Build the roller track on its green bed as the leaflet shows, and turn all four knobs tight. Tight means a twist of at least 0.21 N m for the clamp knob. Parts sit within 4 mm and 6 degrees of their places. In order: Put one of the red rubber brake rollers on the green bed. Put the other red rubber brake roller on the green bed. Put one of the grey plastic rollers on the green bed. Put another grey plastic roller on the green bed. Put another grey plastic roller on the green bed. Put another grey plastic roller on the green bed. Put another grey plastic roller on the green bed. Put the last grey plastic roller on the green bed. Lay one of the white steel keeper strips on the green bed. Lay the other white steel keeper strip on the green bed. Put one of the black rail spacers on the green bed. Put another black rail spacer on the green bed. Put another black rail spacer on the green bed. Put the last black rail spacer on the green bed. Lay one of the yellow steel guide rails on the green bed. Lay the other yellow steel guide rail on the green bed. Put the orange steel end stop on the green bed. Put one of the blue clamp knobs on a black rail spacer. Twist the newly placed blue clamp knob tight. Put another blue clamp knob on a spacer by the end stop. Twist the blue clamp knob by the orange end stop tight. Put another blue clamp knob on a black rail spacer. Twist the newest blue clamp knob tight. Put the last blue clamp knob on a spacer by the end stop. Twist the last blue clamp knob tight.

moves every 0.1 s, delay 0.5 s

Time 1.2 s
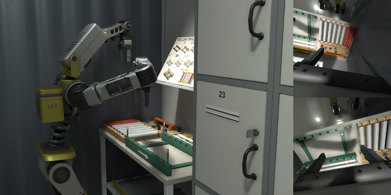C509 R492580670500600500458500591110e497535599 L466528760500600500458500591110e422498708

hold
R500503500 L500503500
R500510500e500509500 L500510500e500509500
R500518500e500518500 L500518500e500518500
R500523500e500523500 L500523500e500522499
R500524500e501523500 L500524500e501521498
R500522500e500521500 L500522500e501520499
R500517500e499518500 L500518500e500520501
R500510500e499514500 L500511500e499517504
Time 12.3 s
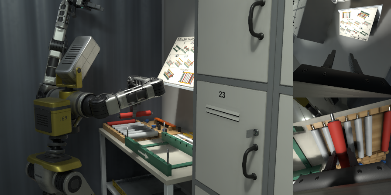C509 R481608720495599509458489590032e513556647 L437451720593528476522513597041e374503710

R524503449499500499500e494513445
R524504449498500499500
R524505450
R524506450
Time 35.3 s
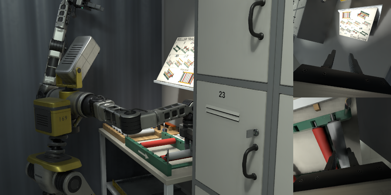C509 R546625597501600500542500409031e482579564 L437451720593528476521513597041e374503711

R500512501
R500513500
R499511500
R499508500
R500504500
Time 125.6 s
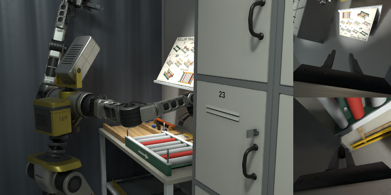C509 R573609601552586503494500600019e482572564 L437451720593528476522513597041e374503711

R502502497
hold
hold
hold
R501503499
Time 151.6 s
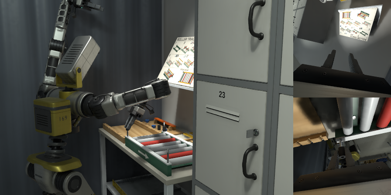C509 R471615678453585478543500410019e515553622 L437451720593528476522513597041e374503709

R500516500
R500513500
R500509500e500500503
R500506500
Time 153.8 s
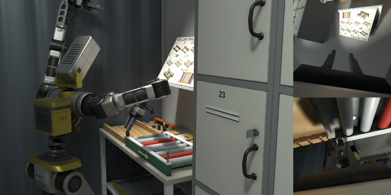C509 R471612678453586478543500410032e514551621 L437451720593528476522513597041e374503709

R535508536509492486500e498495522
R534515540509493487500e499498524
R531519543510493487500
R529521544510493487500
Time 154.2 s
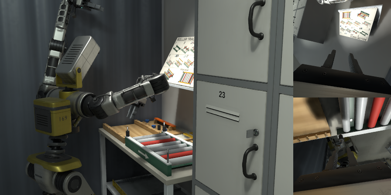C509 R479599682466592481550500413029e512545623 L437451720593528476522513597041e374503710

R526522546511493487500
R524523547511493488500
R522522548511493489500
R520521548510493490500e494507530
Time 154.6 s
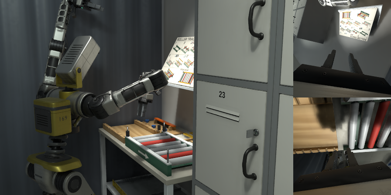C509 R492602696485598489558500418029e511543630 L437451720593528476522513597041e374503710

R519520549509494491500
R518519549508496493500
R517517549506497495500
R516515548505497496500
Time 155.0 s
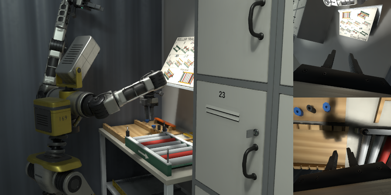C509 R505613718506600505567500426029e510547646 L437451720593528476521513597041e374503709

R513512541
R509509531502499499500
R506507519
R503506508501500499500
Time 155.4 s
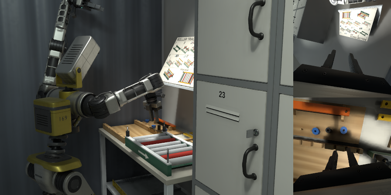C509 R514621739517597518573500432029e507553661 L437451720593528476521513597041e374503710

R501504502
R500503500
R500503500
hold
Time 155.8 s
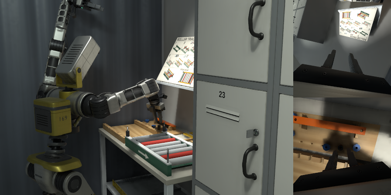C509 R519625754519596521575500433029e502559671 L437451720593528476521513597041e374503710

hold
hold
R499506500
R499512500
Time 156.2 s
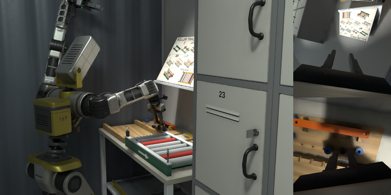C509 R519626756520596522575500434029e501561673 L437451720593528476522513597041e374503710

R500516500
R500516500
R500514500
R500511500
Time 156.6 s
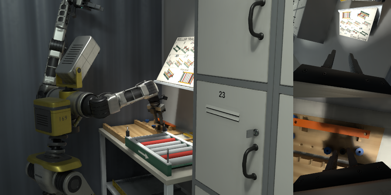C509 R519628756520596522575500433029e501561673 L437451720593528476522513597041e374503710

hold
hold
R500500500
hold
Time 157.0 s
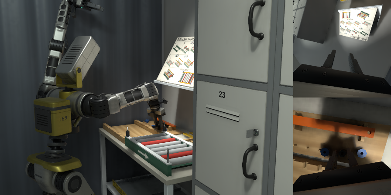C509 R519635756520596522575500433029e501565674 L437451720593528476522513597041e374503710

R500500500500500500471
hold
hold
hold
R500498500500501500500
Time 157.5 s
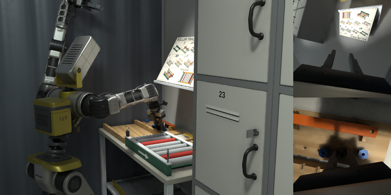C509 R519636756520596522575500433029e501565674 L437451720593528476522513597041e374503710

R499490498500502500500
R498481494500505500500
R497472484500510500500
R497469473500515500500
R497471464500517501500e509469472
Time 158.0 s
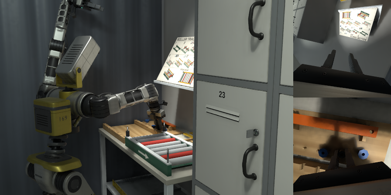C509 R519636756520596522574500433019e501565674 L437451720593528476522513597041e374503710

R497478458500518501500
R498485453499519500500
R499490450499519500500
R499494448499519501500
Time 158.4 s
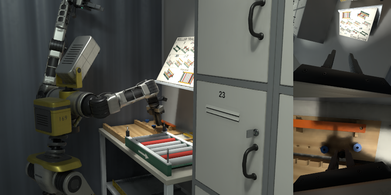C509 R518625749523595519564500423019e503556668 L437451720593528476522513597041e374503710

R499497446499519501500
R500500444499519500500e512502457
R501501443499519500500e513512454 Le500500499
R502502443499519501500e511516453
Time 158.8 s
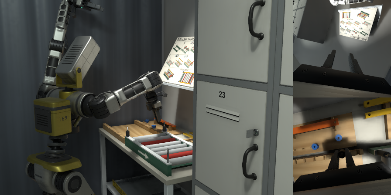C509 R517617729527595513540501408019e507546653 L437451720593528476522513597041e374503710

R501503444500519501500e506514453
R501504443499519500500e505522452
R502505442499518500500e501525451
R503506443499519500500
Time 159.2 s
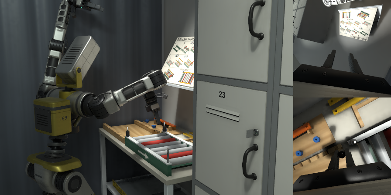C509 R517616705529595504513501401019e512546634 L437451720593528476522513597041e374503709

R503506444499519500500
R503506445499519501500
R503506446499519501500
R504505448499519500500
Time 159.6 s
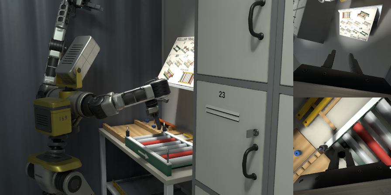C509 R517617681529596497485501401019e514555612 L437451720593528476522513597041e374503709

R505504450499519500500
R506502451499519500500
R506501453499519500500e473525469
R506499454499518501500e473514473
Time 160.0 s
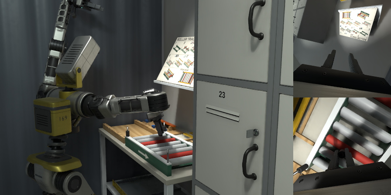C509 R518620660527596490461501408019e510564596 L437451720593528476522513597041e374503710

R505496455498519501500e473506476 Le500501502
R504492456499519500500e473501478
R503490456499519500500e472496479 Le500499498
R501488455499518500500e472492480
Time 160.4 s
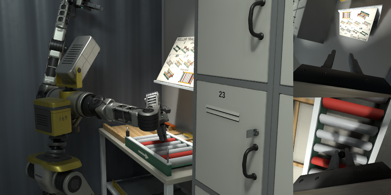C509 R520621638523596483436501423019e500580579 L437451720593528476522513597041e374503710

R501486456499518500500e472488481
R500484455500519500500e471483483
R498483454500519500500e470479485
R497482455499518500500e470474488
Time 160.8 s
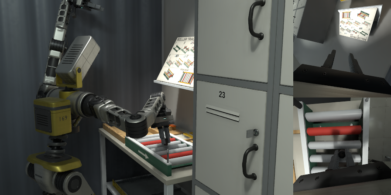C509 R521618616515596476415500447019e485583566 L437451719593528476522513597041e374503709

R498482458499517500500e472471491
R498485467500513500500e478475495
R498489477500509500500e485481498
R499496487499505500500e490485499
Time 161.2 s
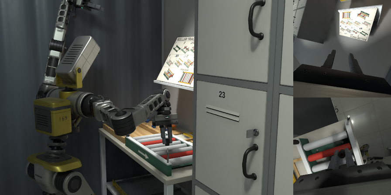C509 R521611596508596472404500473019e471576558 L437451720593528476522513597041e374503710

R500501496e495490500
Re499493501
R500502501e497493500
R500503500e497492501
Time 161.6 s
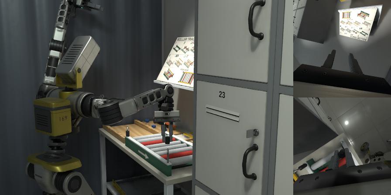C509 R520604582502596471400500493019e462565556 L437451720593528476522513597041e374503710

Re497493501 Le500500500
hold
hold
R500501500
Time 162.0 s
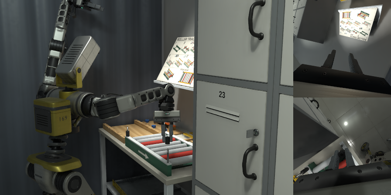C509 R520605581501595470400500495019e460561556 L437451720593528476522513597041e374503710

hold
hold
R500501495
R500502489
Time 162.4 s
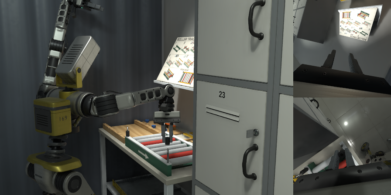C509 R520605580501595470400500495019e460559556 L437451720593528476522513597041e374503710

R500503488
R501503490
R501503494
R500504498
R500504500
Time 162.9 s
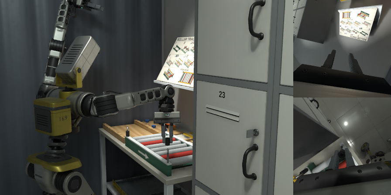C509 R520606579501595470400499495019e459559556 L437451720593528476522513597041e374503710

R500503500
R500504500
R500505500
R499506501
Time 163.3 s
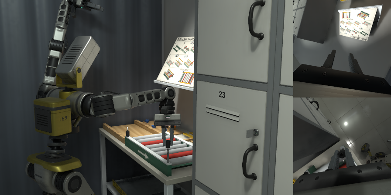C509 R520607575501595470400499495019e457560556 L437451720593528476522513597041e374503710

R499505502
R499502502
hold
R499500501501500500500
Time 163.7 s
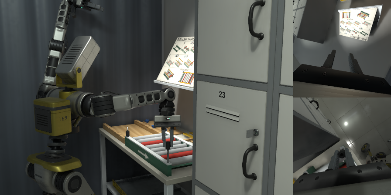C509 R520609575501595470400500495019e457560556 L437451720593528476522513597041e374503710

hold
R499501501
R500502500
R501504499
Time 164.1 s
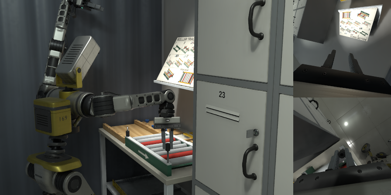C509 R520610576501595470400500495019e457560556 L437451720593528476522513597041e374503710

R501505499
R500504500
R501503501
hold
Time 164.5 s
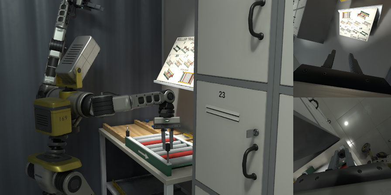C509 R520611576502596471400500495019e457560556 L437451720593528476522513597041e374503710

R501501499
R500501499
R499500499
R499500500
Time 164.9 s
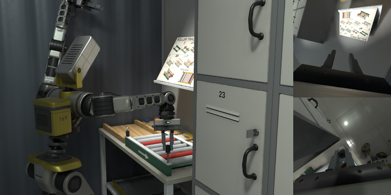C509 R520613576501596471400500495019e457560556 L437451720593528476522513597041e374503710

hold
R500501501
R501503501
R501504500
hold
